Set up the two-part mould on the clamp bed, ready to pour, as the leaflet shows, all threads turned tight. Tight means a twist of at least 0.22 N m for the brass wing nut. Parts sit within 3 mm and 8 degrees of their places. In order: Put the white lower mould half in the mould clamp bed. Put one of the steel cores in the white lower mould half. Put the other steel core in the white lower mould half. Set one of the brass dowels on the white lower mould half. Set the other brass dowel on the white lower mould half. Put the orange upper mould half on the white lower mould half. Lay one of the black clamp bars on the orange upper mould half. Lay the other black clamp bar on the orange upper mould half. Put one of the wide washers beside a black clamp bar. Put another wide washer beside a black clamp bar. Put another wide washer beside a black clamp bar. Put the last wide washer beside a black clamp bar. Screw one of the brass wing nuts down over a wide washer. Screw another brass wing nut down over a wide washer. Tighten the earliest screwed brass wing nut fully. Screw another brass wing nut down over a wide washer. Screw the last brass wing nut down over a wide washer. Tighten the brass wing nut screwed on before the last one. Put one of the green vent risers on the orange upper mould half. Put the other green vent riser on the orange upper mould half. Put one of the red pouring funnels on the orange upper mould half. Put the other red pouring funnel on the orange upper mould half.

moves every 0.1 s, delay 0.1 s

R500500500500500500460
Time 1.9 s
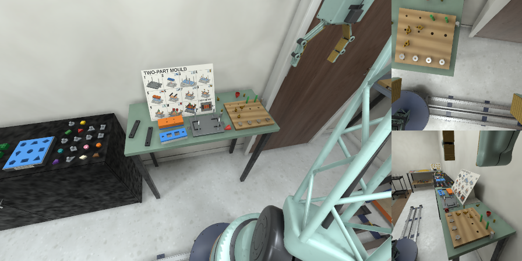C549 R630587421500600500598500520176e583457323

R495502499500501500460
R488505498500503500460
R476511496500506500460
R463517493500510500460
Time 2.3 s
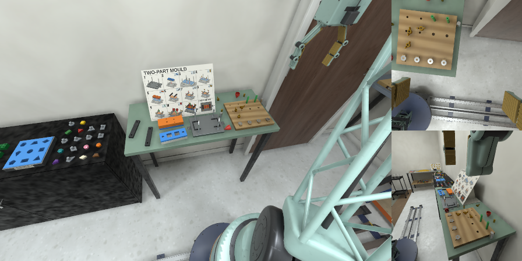C549 R626588421500600500599500517148e581456323

R454521492500512500460
R451521491500512500460
R451522491500512501460
R451522491500513501500
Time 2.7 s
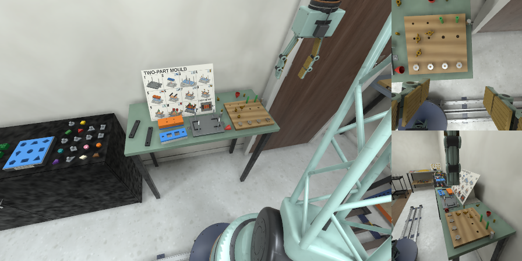C549 R606598417501600500600499499090e573454321

R451522491500513501500
R451522491500512502500
R451522490500512502500
R451523491500513502500
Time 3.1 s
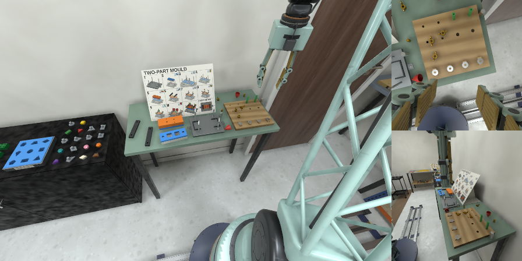C549 R585607413502600500598498480072e565452320

R450523491500513502500
R451522491500513502500
R451522491500512502500
R451523492500512502500
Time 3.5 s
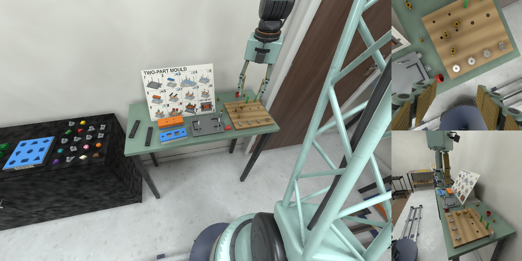C549 R564617409502600500592498460072e556453322

R451523491500513502500
R450522491500513503500
R450522492500512503500
R451523492500512502500
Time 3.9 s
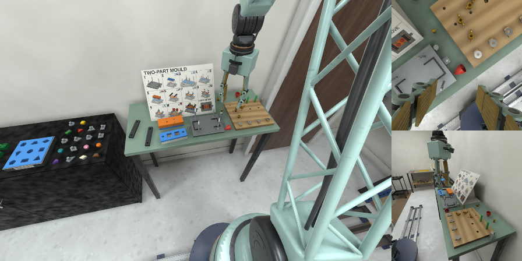C549 R542627405502600500583499444072e547454326

R450523491500513502500
R450522491500513503500
R451522491500513503500
R451523492500512502500
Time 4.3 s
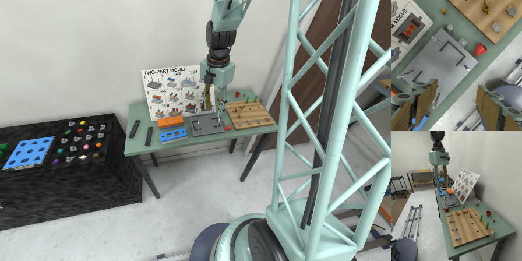C549 R521637401502600500570499429072e535458331

R450523492500512502500
R450523492500513502500
R451523492500513503500
R450523491500512503500
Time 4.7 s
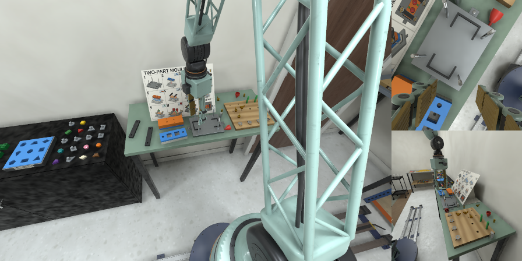C549 R499647397502600500555499416072e521463336

R450522492500512502500
R450522492500513502500
R456520493500511502500
R464517494500509503500
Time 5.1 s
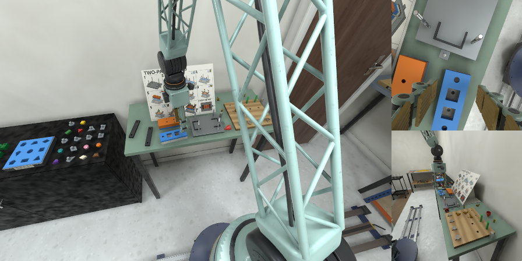C549 R478657394502600500538499407072e506469340

R474512496500506503500
R484507499500504502500
R492503500
R497501500
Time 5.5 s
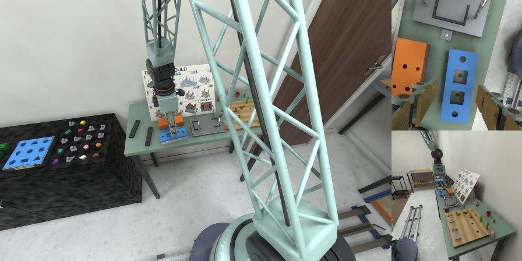C549 R468661392501600500530500404072e497474342

hold
R500501500500500501500
hold
R501502499
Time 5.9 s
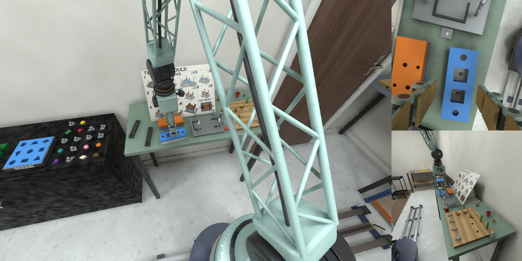C549 R468662392500600500529500404072e497474342

R502505498
R502513497
R501521498
R500523499
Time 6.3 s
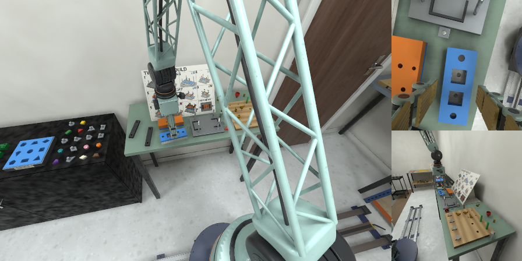C549 R469666391500600500529500404072e497475344

R500520500
R500514500
R500507500
hold
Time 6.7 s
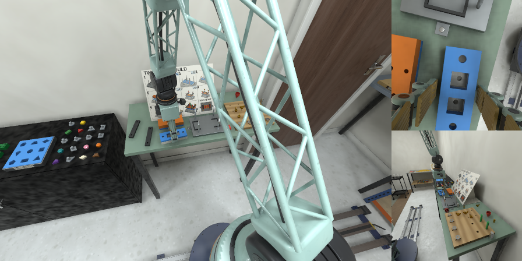C549 R469673391500600500529500404072e493481349

hold
hold
R500500500500500500475
hold
hold
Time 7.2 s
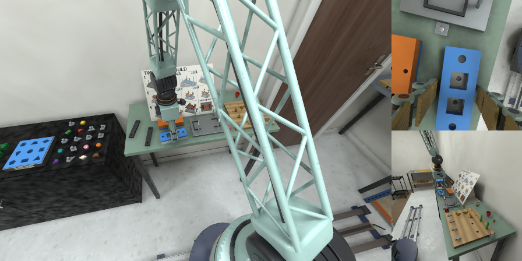C549 R469673391500600500529500404072e493481349

hold
hold
hold
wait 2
R500492500
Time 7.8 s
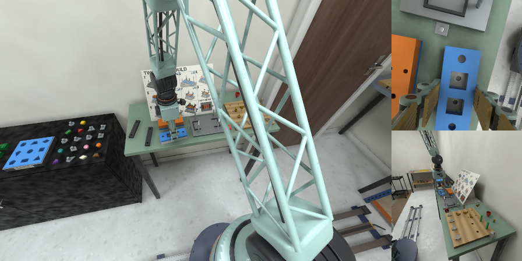C549 R469673391500600500529500404057e493481349

R501482500
R502466500500501500500
R502453503
R505446506500501500500
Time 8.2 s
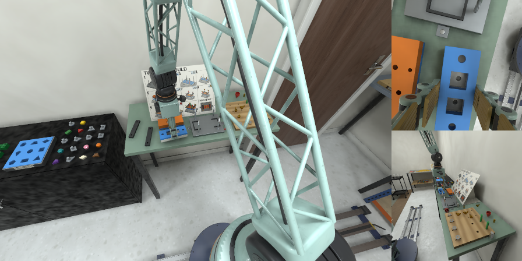C549 R469666391500600500529500404057e497476344

R509447510499502500500
R515455516499502500500
R521465521
R528481528500501500500
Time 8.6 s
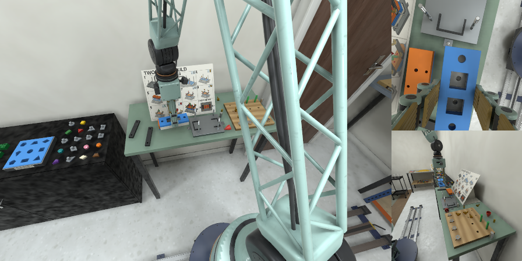C549 R473644395499600500527500404057e507465333

R534492531501502499500
R541499530501502499500
R546499525501502499500
R550500518
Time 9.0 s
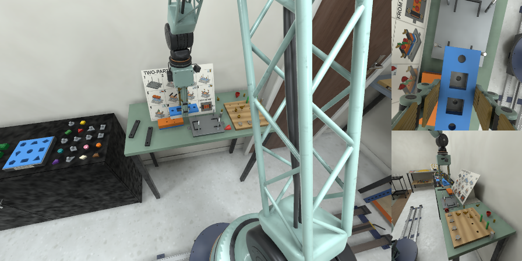C549 R487639407499600499525499403057e517464337

R550503511501502499500
R546514506
R539527504501501498500
R527541502500502497500
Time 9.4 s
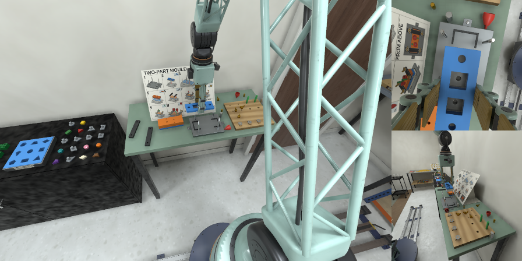C549 R508641413498600500522500403057e528465342

R516548500
R507544500501501498500
R503536499501501499500
R501522499
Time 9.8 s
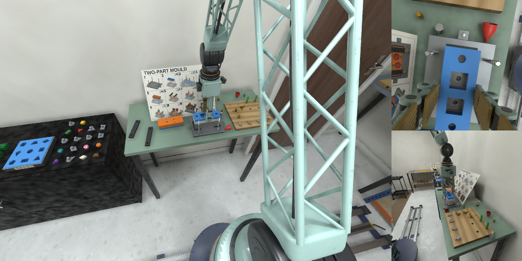C549 R516660414500600499520499402057e529474355

R500513500
R499504499
R499502500
hold
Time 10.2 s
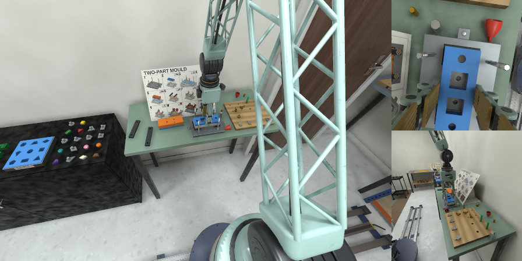C549 R517667414500600500520500402057e528478359

hold
hold
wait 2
R500500500
R500502500
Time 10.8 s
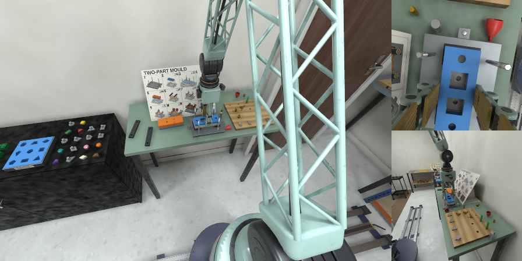C549 R516667414500600500520500402057e528478360

R500504500
R500504500
R500504500
hold
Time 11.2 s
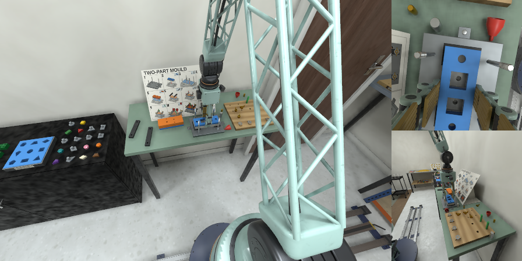C549 R516669414500600500520500402057e528479361

hold
hold
R500500500500500500511
hold
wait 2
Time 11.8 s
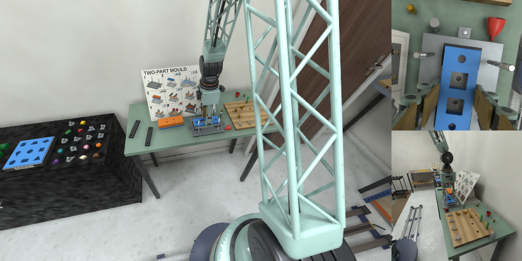C549 R516670414500600500520500402063e527480361

hold
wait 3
R500494500
R500485500
R501470500
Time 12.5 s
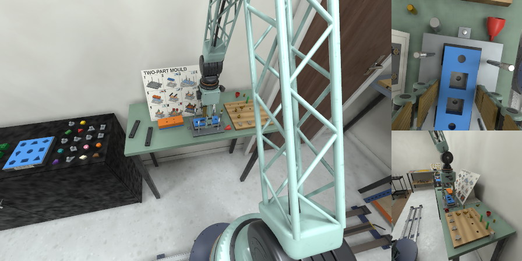C549 R516669414500600500520500402069e528479361

R502460501500500500463
R506455504
R511459508
R520473514
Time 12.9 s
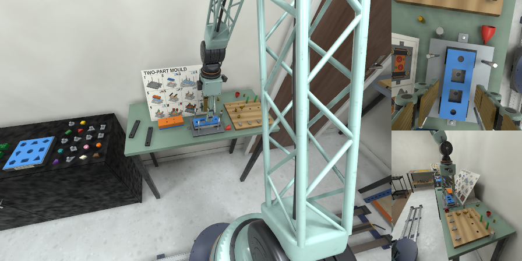C549 R518653415500600501520501402060e531470350

R528486521
R535496527
R537501527
R533512524
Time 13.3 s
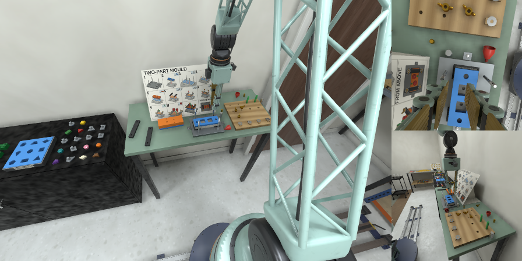C549 R529644423499600500520500402032e538468349

R526521519
R516526512
R507525505
R502520501
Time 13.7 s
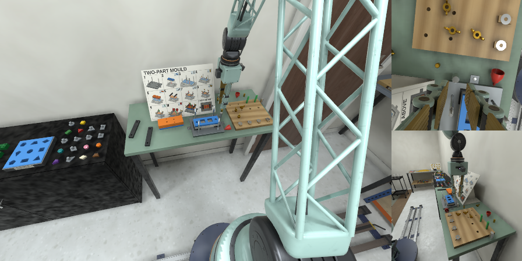C549 R540652431499600499520499402032e545475358

R500512500
R500505499
hold
hold
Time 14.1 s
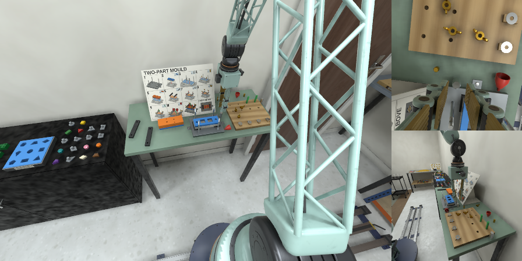C549 R541658431500600500520500402032e544478362

hold
R500504500
R500510501
R500517501
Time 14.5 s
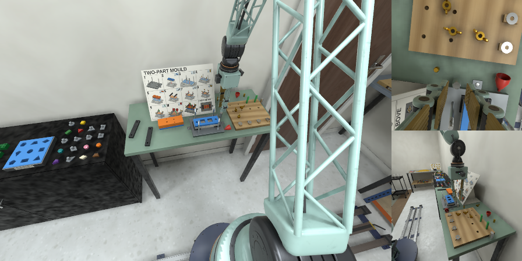C549 R541658431500600500520500402032e544478362

R500522500
R501521500
R500518500
R500510500
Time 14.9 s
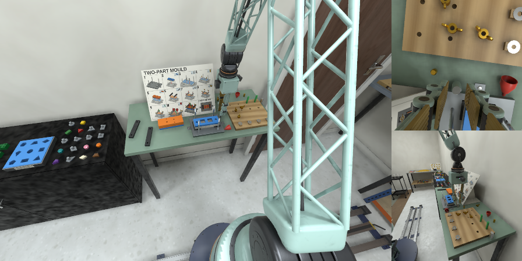C549 R541667431500600500520500402032e544483367

R500504500
R500501500
hold
R500500500500499500478
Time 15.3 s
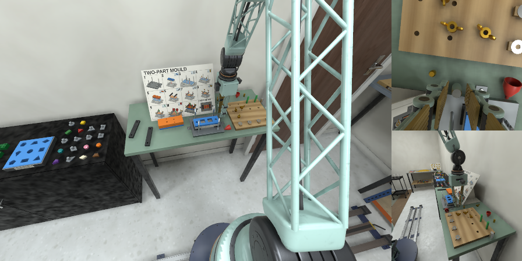C549 R541669432500600500520500402032e544485369

hold
hold
hold
hold
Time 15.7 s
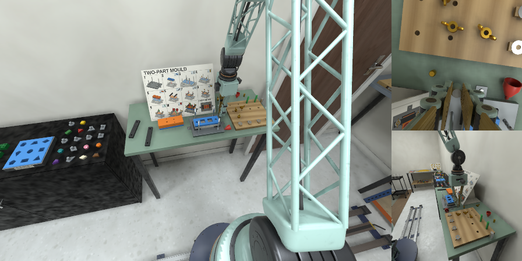C549 R541669431500600500521500402017e544485369

hold
hold
R500500500500500500504
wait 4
R500489500
R500477500
R499465498
R497460496
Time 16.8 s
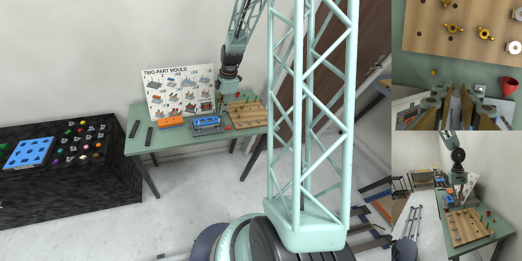C549 R541665431500600500521500402017e544482366

R493460487
R488465478
R479479468
R470492463
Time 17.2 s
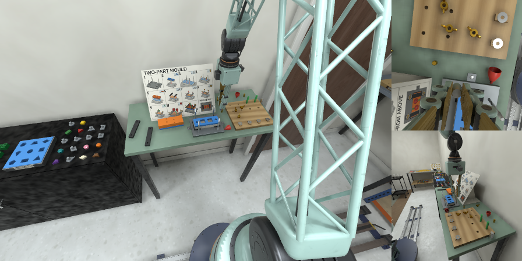C549 R538648426500600501521501402017e543471353

R460500470
R453503481
R455511491498500501500
R462522496
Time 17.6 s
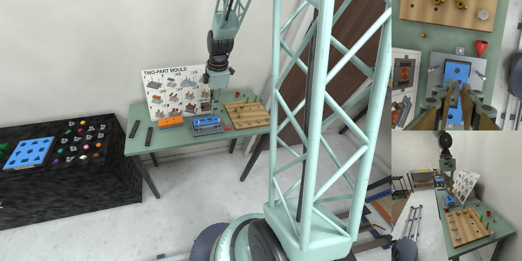C549 R522646414501600501521501402017e533466345

R477530499
R491531500
R499523500
R500514500
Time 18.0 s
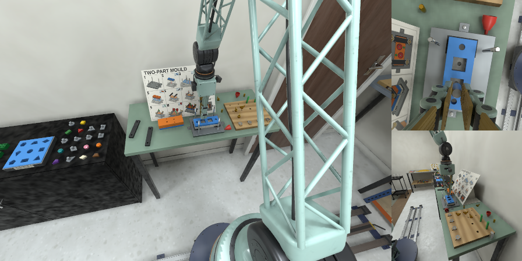C549 R511657413501600500520499402017e525473352

R500506500
hold
hold
hold
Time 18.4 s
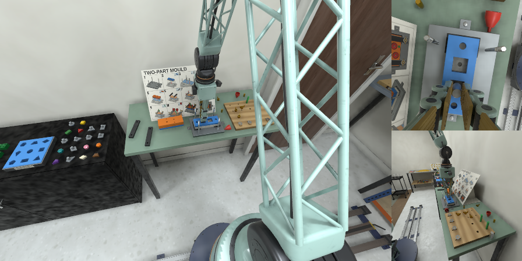C549 R511661413500600500520500402017e525475355

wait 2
R500501501
R500502501
R500504500
R500504500
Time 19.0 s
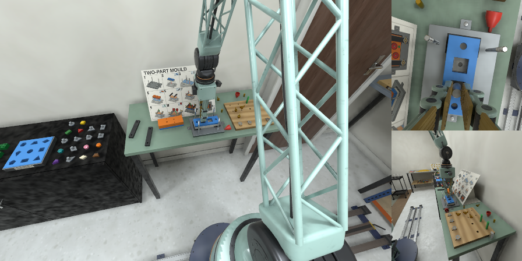C549 R511662413500600500520500402017e525475355

R500505500
R500505500
R500505500
R500503500
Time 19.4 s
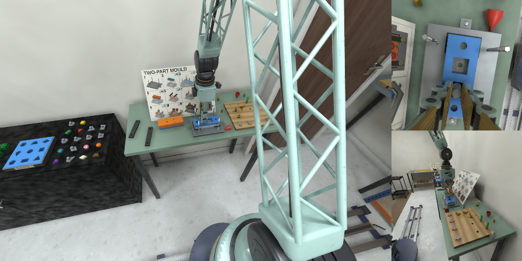C549 R511664413500600500520500402017e525476357

hold
R500500500
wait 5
R500500500500500500511
hold
hold
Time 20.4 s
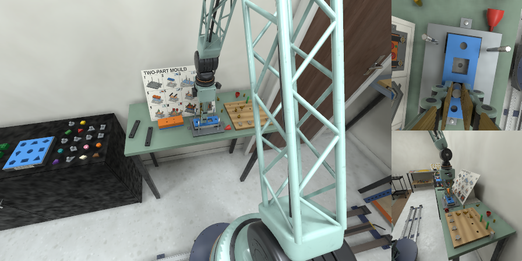C549 R511664413500600500520500402017e525477357

hold
hold
hold
R500494500
R500482500
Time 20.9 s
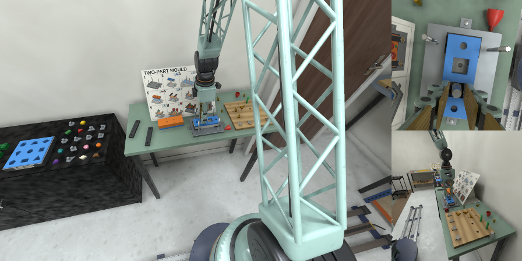C549 R511664413500600500520500402028e525477357

R502473501
R505472503
R512474507500500500504
R524474511
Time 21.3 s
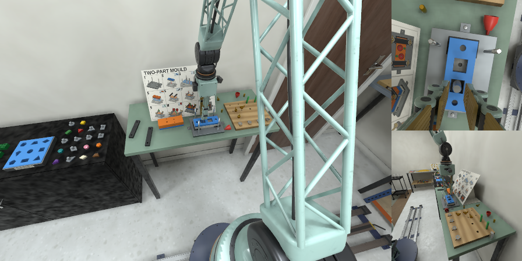C549 R512655413500600501520501402028e527471351

R535476517
R542481522
R546486523
R548490524
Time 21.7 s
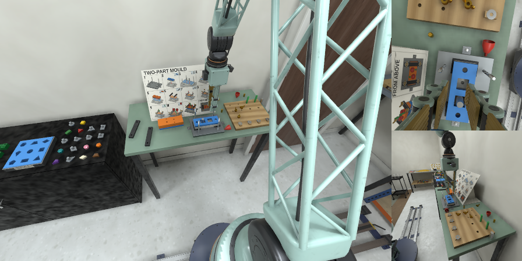C549 R525644420499600500520501402032e537467347

R549494525
R548497525
R548498524
R549498525
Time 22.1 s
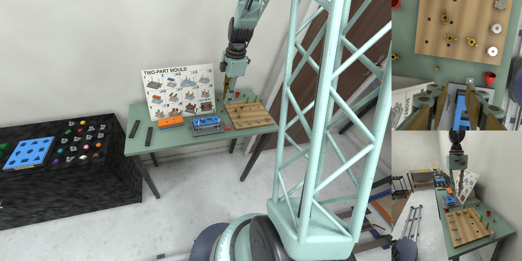C549 R546641431498600500520500402032e549469351

R549500525
R549501524
R548502525
R548503525
